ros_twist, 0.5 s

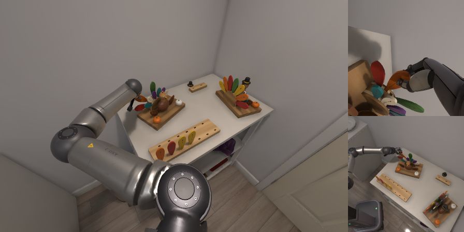R 385 -629 998, -21 -52 -83, 90 -43 4, 1, tips 14 31 105, 20 45 106, 6 45 106, -8 36 46. Base. Head -78 45. Camera 68 -82 1455, 15 -69 -71, -98 -21 0

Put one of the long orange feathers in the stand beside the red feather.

twist: {linear: {x: -0.003, y: -0.005, z: -0.006}, angular: {x: 0.00, y: 0.00, z: 0.00}}
gripper: {position: 0.000}
thumb: {thumb_x: 0.000, thumb_y: 0.000, thumb_z: 0.000}
index: {index_x: 0.000, index_y: 0.000, index_z: 0.000}
middle: {middle_x: 0.000, middle_y: 0.000, middle_z: 0.000}
ring: {ring_x: 0.000, ring_y: 0.000, ring_z: 0.000}
cmd_vel: {linear: {x: 0.000, y: 0.000}, angular: {z: 0.000}}
head: {pan: 0.00, tilt: 0.00}
